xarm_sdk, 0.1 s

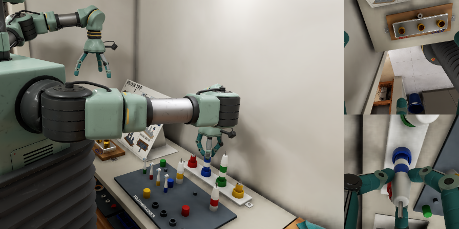R 602 -303 101, 1 0 -100, -79 61 -1, 19, tips 0 -19 145, 16 9 145, -14 8 145. L 576 272 338, 0 0 -100, 0 -100 0, 142, tips 0 82 147, 71 -41 147, -71 -41 147. Base. Camera -285 -644 593, 81 47 -34, 52 -85 7
right.set_servo_cartesian([602.1, -303.3, 101.0, -179.6, 0.3, -127.9])
right.set_gripper_position(114)
right.move_thumb(0.0, -18.9, 145.3)
right.move_index(15.6, 8.8, 144.8)
right.move_middle(-13.5, 7.8, 144.6)
left.set_servo_cartesian([575.8, 271.5, 338.0, 180.0, 0.1, 0.0])
left.set_gripper_position(850)
left.move_thumb(0.0, 82.0, 146.6)
left.move_index(71.1, -41.0, 146.5)
left.move_middle(-71.1, -41.0, 146.5)
base.move(0.0, 0.0, 0.0)

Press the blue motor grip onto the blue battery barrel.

right.set_servo_cartesian([600.9, -303.3, 84.5, -179.7, 0.2, -127.9])
right.set_gripper_position(177)
right.move_thumb(0.0, 15.1, 121.3)
right.move_index(-23.4, -14.2, 106.8)
right.move_middle(25.1, -14.1, 105.9)
left.set_servo_cartesian([575.4, 271.7, 338.1, 179.9, 0.1, 0.0])
base.move(0.2, 0.2, 0.0)
